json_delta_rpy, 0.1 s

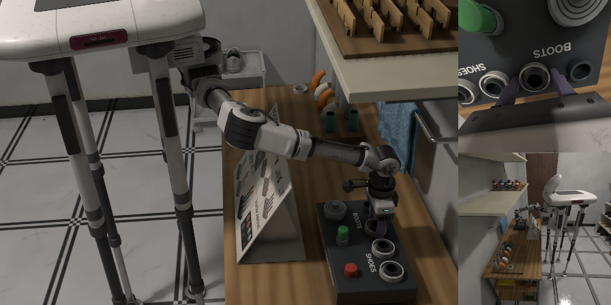R 615 -453 70, 0 0 -100, 21 98 0, 64. Base. Camera 47 -1393 1091, 15 80 -58, 97 -23 -7

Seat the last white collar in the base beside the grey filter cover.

{"arm": {"position": {"x": 0.0, "y": 0.0, "z": 4.5}, "grip": 0.65}}
